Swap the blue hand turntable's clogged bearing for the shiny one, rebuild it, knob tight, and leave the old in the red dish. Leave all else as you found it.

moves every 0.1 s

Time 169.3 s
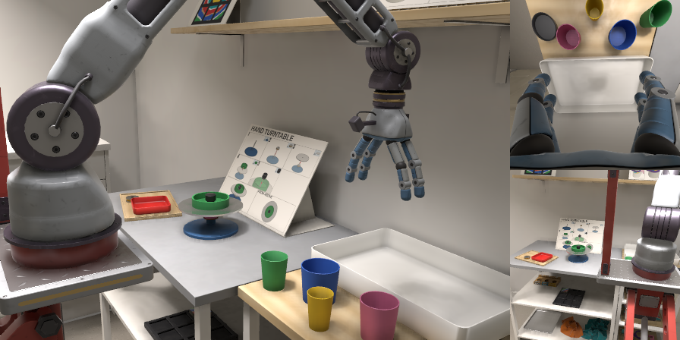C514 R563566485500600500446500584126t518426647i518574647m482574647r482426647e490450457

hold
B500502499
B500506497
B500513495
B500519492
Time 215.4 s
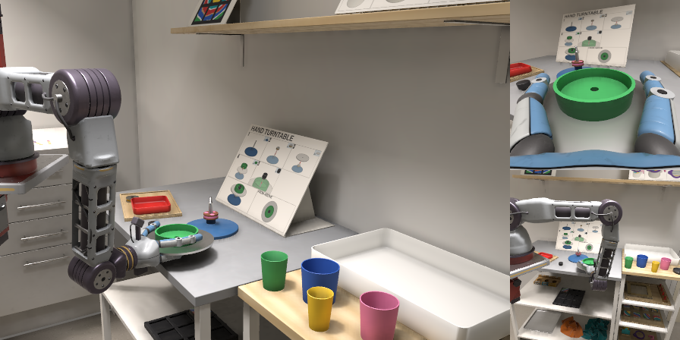C514 R450620545559500581581499441126t519425647i518574647m482530653r482468652e417526490

R500510501
R500512501501500500500
R500509500
R500508501
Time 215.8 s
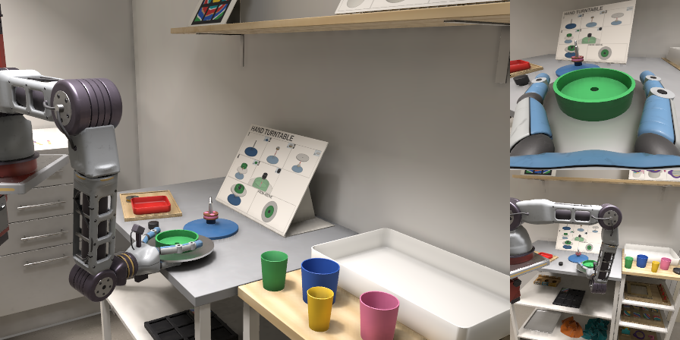C514 R450625545559499581581499441126t519425647i518574647m482530653r482468652e417531491

R500506500500501500500
R500503500
hold
hold
Rm500517500r500483500
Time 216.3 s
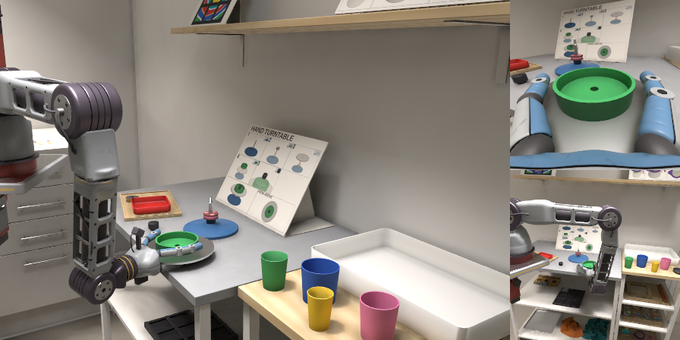C514 R450626545560499580580499440126t519425647i518574647m482530653r482468653e417532491

Rr500485500
Rm500518500r500482499
R500501501m500518498r500482498
R500500501m500512499r500483497
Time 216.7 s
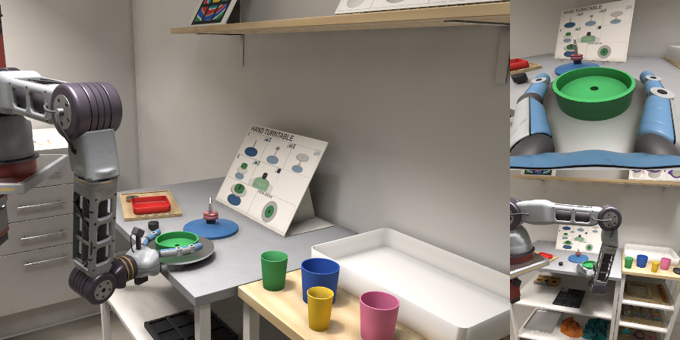C514 R450626545560499580580499440126t519426647i518574647m482552652r482445652e417532491

R500501500m500509499r500490499
R500500500m500511498r500490498
Rm500512497r500491498
Rm500514496r500489497
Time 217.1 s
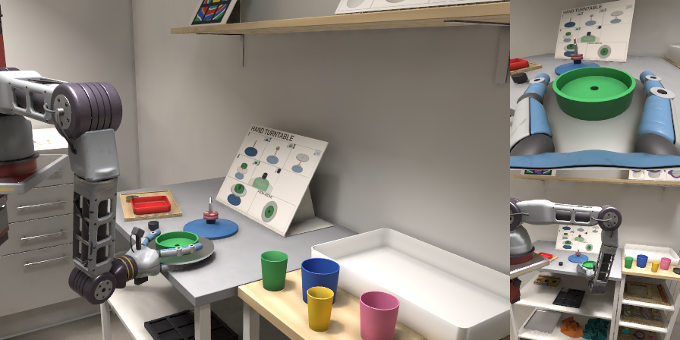C514 R450626545560499580580499440126t519425647i518574647m482566650r482432649e417532491

hold
Rm500506498r500496498
hold
Rr500499499
R497500496m500501499
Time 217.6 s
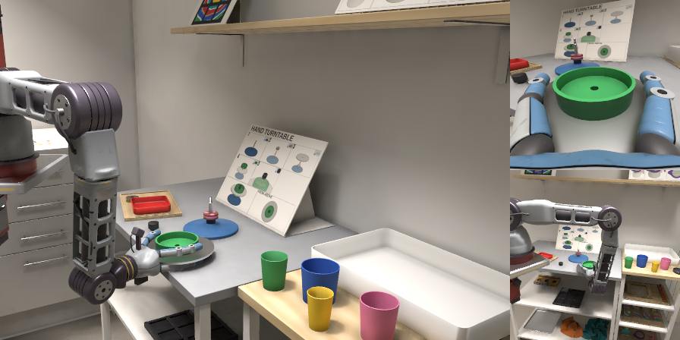C514 R450626545560499580580499440126t519425647i518574647m482573647r482427647e417532491

R492501489
R483501478
R475500467
R467500456
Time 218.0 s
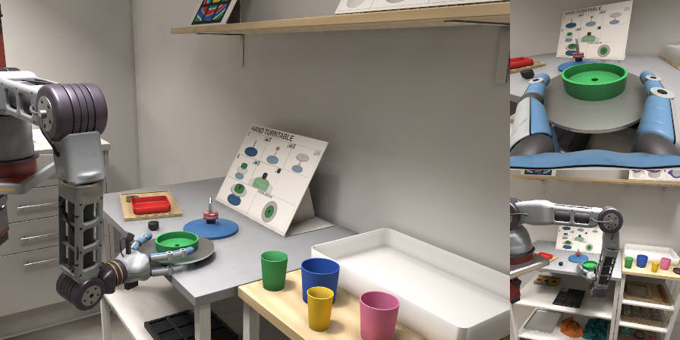C514 R444626537560499580580499440126t519425647i518574647m482574647r482426647e410533483

R462500449
R467487458497495502500
R481462480492487507500
R499443503485478510500
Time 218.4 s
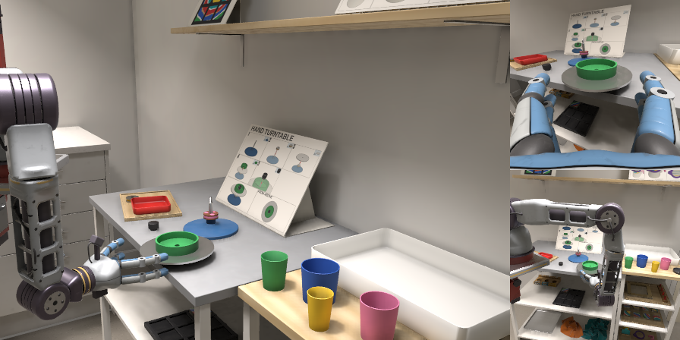C514 R432620521554505584584500446126t519426647i518574647m482574646r482426647e396523472

R511438519479472511500
R520441530474468510500
R526446543468463508500
R531455553464461506500
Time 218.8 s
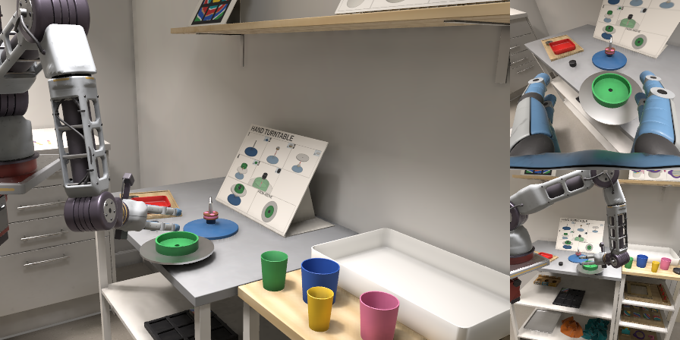C514 R437598532514541590599500485126t519425647i518574647m482574646r482426647e406483495

R533471561462462503500
R534485563463465499500
R535498566465467495500
R534506568467470492500
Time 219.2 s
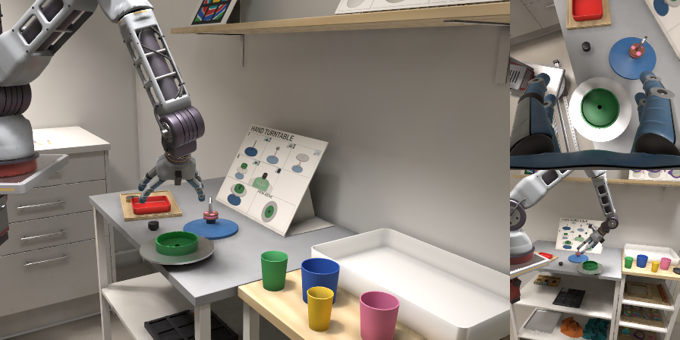C514 R449592557477580555594504534126t519426647i518574647m482574646r482426647e414462536

R534512570470473488500
R532514569474476485500
R530514564479480483500
R525513556483484483500
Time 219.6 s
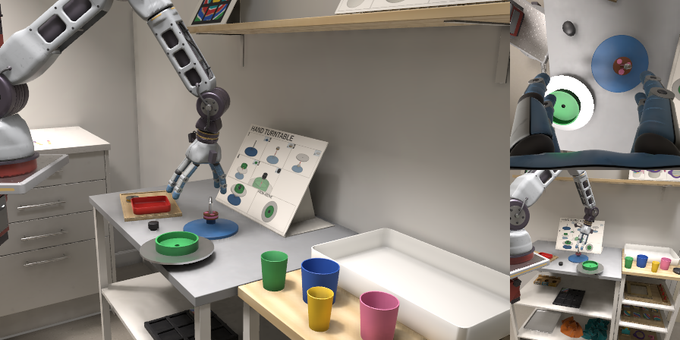C514 R461598583482597514579506562126t519426647i518574647m482574646r482426647e416461568

R519510542488488484500
R513507529492492487500
R506504515496496492500
R502502506
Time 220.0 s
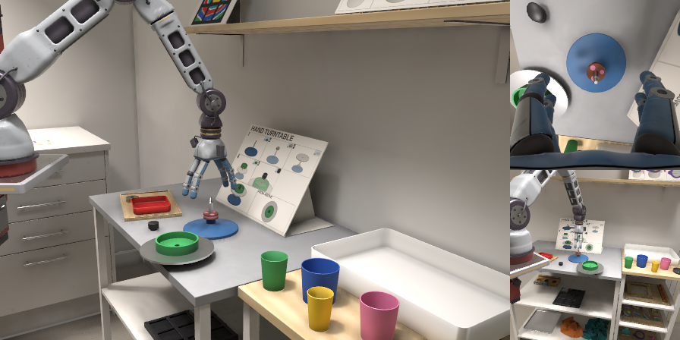C514 R467601596499600500571501571126t519426647i518574647m482574646r482426647e415462581

hold
hold
hold
hold
R500508500t499502500i500498500m500498500r500502500
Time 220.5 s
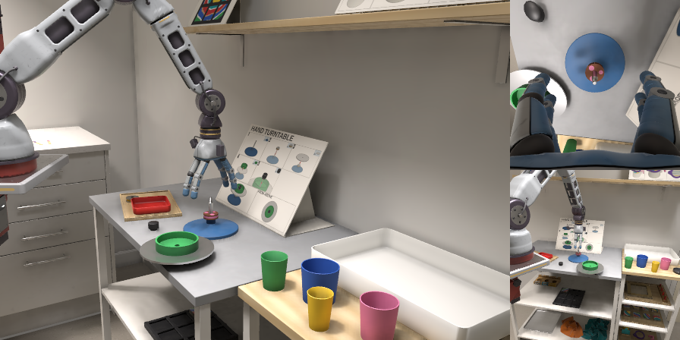C514 R467601596500600500571500571126t519426647i518574647m482574647r482426647e414462581

R499517500t499506500i500495500m500494500r500505500
R499528500t500509500i500492500m500492500r500508500
R499532500501500499500t500510500i500490500m500491500r500509500
R500532500t500509500i500490500m500490500r500510500
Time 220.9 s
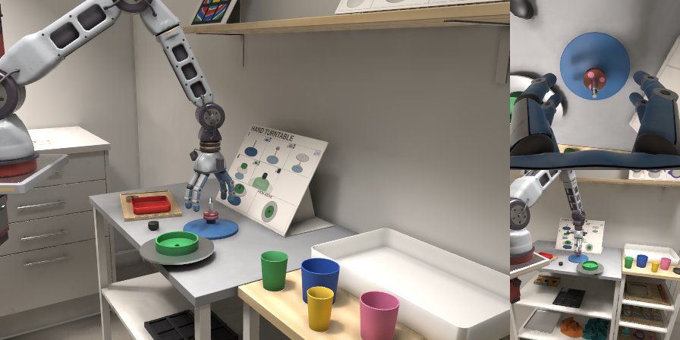C514 R467612596500600500571500571110t518437647i518563647m482563647r482436647e419468582

R500526499t500507500i500490500m500490500r500510500
R500520500t500506500i500490500m500489500r500511500
R501514500t500505500i500490500m500489500r500511500
R500508500t500506500i500490500m500489500r500511500
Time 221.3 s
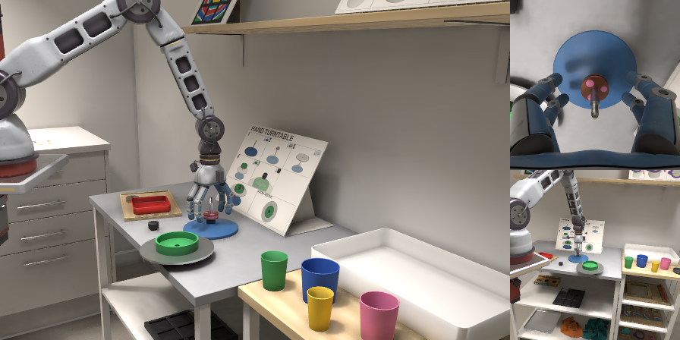C514 R467620596500600500571499571090t518445647i518551647m482550647r482450647e423474583

Rt500507500i500490500m500489500r500511500
Rt500508500i500489500m500489500r500511500
Rt500508500i500489500m500489500r500511500
Rt500508500i500489500m500488500r500511500
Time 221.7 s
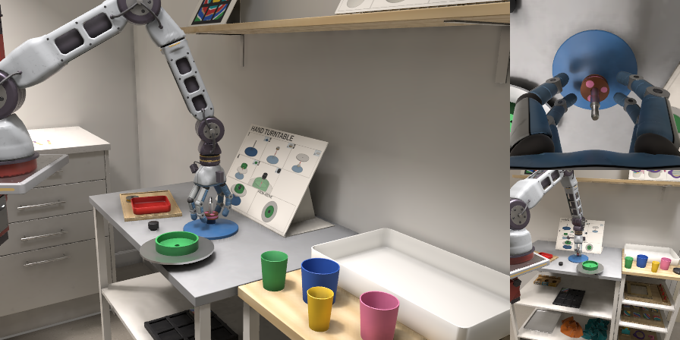C514 R467620596500600500571499571067t518455647i518538647m482537647r482463647e424475583

Rt500508500i500490500m500495500r500505500
Rt500509500i500495500m500495500r500505500
Rt500509500i500494500m500495500r500506500
Rt500510500i500494500m500492500r500509500
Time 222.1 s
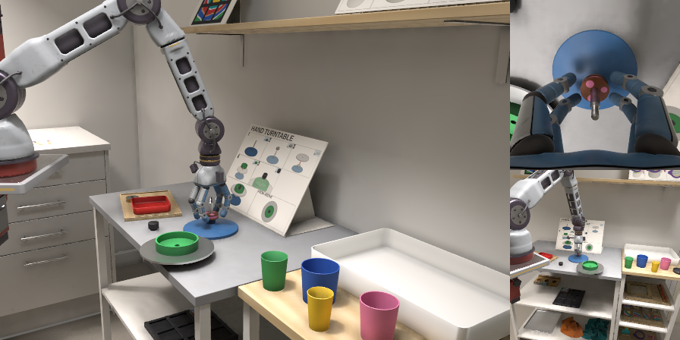C514 R467620596500600500571499571047t518467647i518529647m482529647r482471647e423474583

Rt500510500i500494500m500494500r500506500
Rt500511500i500494500m500494500r500506500
Rt500506500i500494500m500495500r500505500
Rt500504499i500494499m500495499r500506499
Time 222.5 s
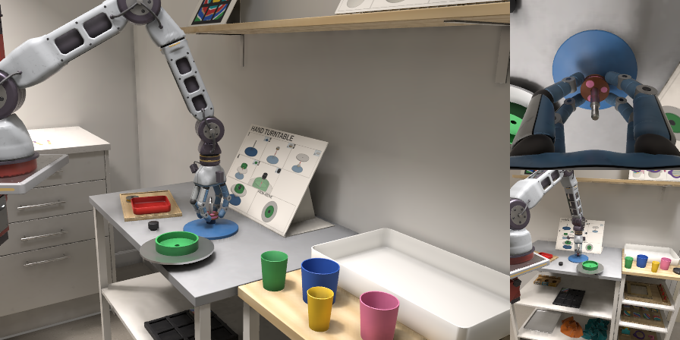C514 R467620596500600500571499571029t518477647i518522647m482523647r482478647e423474583

R500499500t500509496i500485495m500486495r500515495
R500491500t500511496i500485494m500484494r500516494
R500482500t500509498i500488496m500486496r500513496
R500473500t500508498i500488496m500486496r500514495
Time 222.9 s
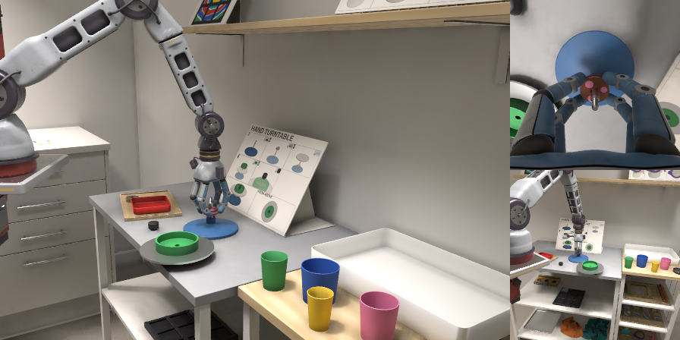C514 R467615596501600501571499571023t519480646i518519646m482520646r482480646e422472583

R500469500m500487496
R500467500t500507497i500489496m500488496r500513495
R498468502500499501500t499505498i500491497m500491497r500510497
R488470511500496501500t499504499i500493498m500492498r500509498
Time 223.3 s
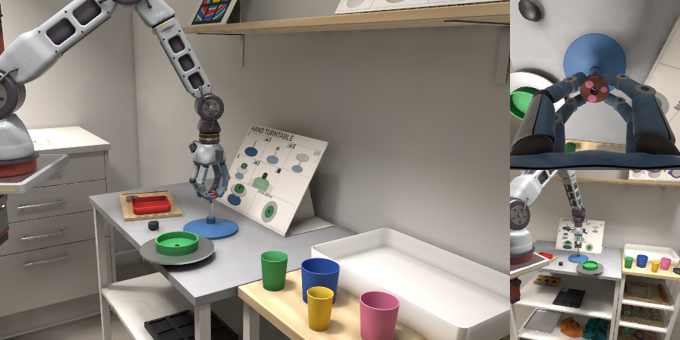C514 R467603596500600501570499571023t519480646i518519646m482520646r482480646e416463581

R474474522500493500500
R460483533500490500500r500510497
R451492540500489500500r500509497
R447498544500489500500t500503499i500495498m500493498r500508497
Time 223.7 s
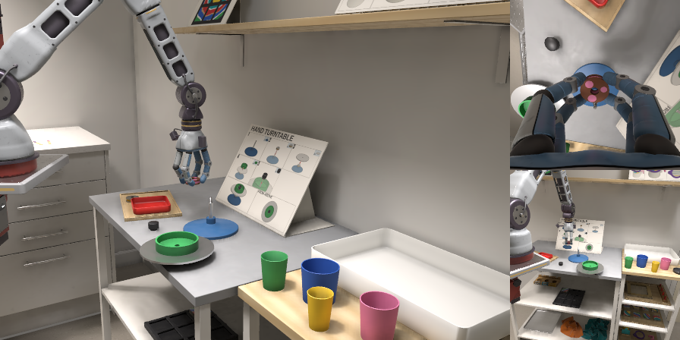C514 R450597610501600500560499580024t519480646i518519646m482520646r482479647e405455588

R446499544500488500500i500496499m500494498r500506498
R447501544500488501500t500502499m500495499
R447502544500488501500i500496499
R448508543500488501500
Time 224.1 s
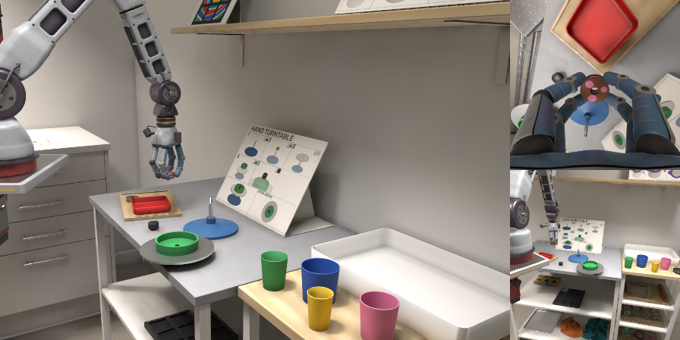C514 R428597627500600500546500589024t519479646i518520646m482521647r482479647e395451600

R450514541500488500500t499504499i500494498m500492497r500508497
R459527533500488500500t499505499i500492498m500491497r500510497
R470536524501489501500m500490497
R485537512501490501500
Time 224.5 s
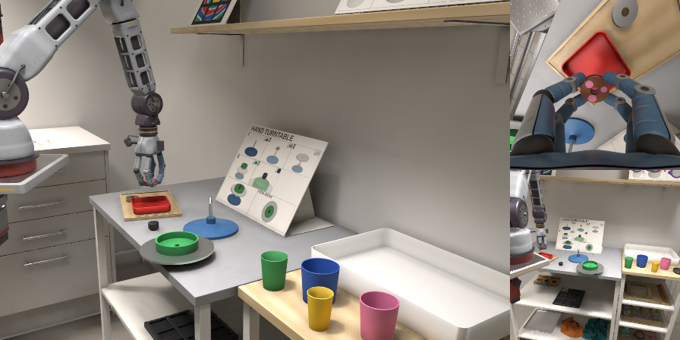C514 R413609639500600500531500595024t519480646i518519646m482520646r482480646e390456614

R495528505501491500500t500504499i501493498m501492498r501509498
R500516500500494500500t500503499i501495498m501494498r501507498
Rt500502499i501497499m501495499r501506498
Rt499501499i501498499m501497499r501504498
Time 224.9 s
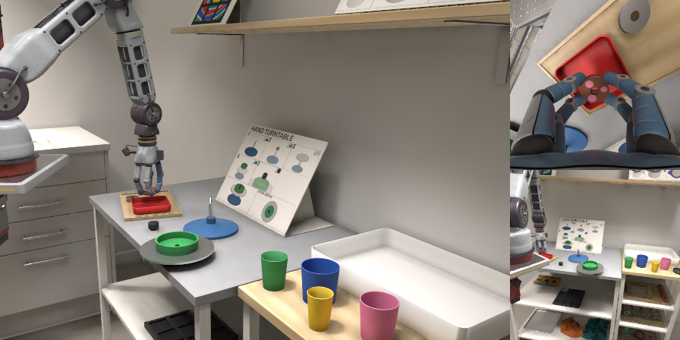C514 R412615639500600500524500597025t519479646i518520646m482521646r482479647e393462619

Ri501498499m501497499
Rt499503499i501495498m501494498r501507498
R501504500t500506498i501490496m501489496r501512496
R502513501t500510497i501485495m501483494r501517494
